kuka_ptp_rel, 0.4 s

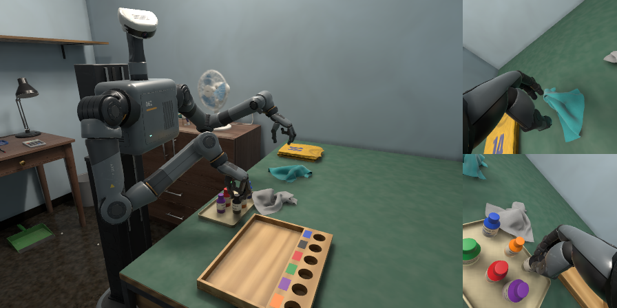R joints 6 16 -48 127 -10 -92 41, 436 -26 81, 0 -1 -100, 99 17 0, 13, tips 17 31 124, 25 59 124, 6 62 125, -13 40 58. L joints -1 52 11 121 48 -80 17, 520 417 170, 0 0 -100, -100 0 0, 50, tips 17 -13 123, 27 -80 125, 6 -80 124, -13 -40 66. Torso joints 630. Base. Camera 706 -849 536, -32 89 -33, 94 33 0

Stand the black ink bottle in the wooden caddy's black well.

R: PTP_REL {A1 5.78, A2 -2.29, A3 6.67, A4 0.00, A5 5.29, A6 -5.28, A7 -4.08}
R: GRIP(0.0)
R: SET_ring({ring_x 0.0, ring_y 1.0, ring_z -0.4})
L: PTP_REL {A1 0.14, A2 0.03, A3 -0.15, A4 -0.07, A5 -0.05, A6 -0.02, A7 0.07}
L: GRIP(50.8)
